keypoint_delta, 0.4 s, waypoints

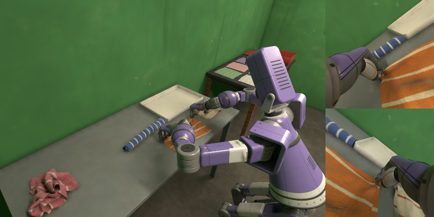R 253 832 1153, -15 98 13, -74 -20 64, 0, tips 14 40 125, 21 51 126, 3 49 125, -13 47 122. L 50 831 918, -16 98 13, 74 20 -64, 0, tips 14 -39 124, 22 -48 125, 3 -48 124, -13 -47 121. Base. Camera 1702, 3 56 83, 100 -5 0

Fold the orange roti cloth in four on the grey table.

R484508513503500499496498504t505535482i498479490m501492495r500500500 L484508513499499501499499501t506467484i496520490m502508496r500499500 B500500500
